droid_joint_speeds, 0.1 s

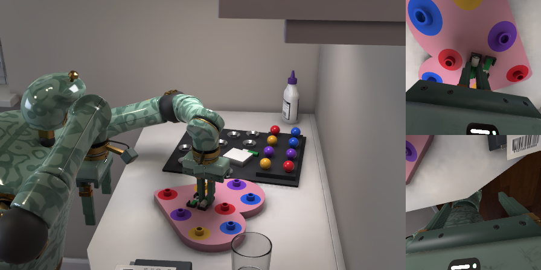R joints 156 48 -81 123 -91 133 -145, 370 -184 160, 0 0 -100, 0 -100 0, 110. L joints 127 15 -84 84 -124 128 -83, 577 41 42, 0 2 -100, -95 31 1, 13. Torso joints 99. Base. Camera 713 -1133 808, -11 89 -44, 99 12 -1

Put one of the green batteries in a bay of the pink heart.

[-0.09, 0.00, -0.03, 0.03, -0.02, -0.08, 0.04, 0.00, -0.07, 0.22, 0.31, 0.49, -0.20, 0.39, 0.09, 1.00, 0.024, 0.000, 0.000, 0.00]
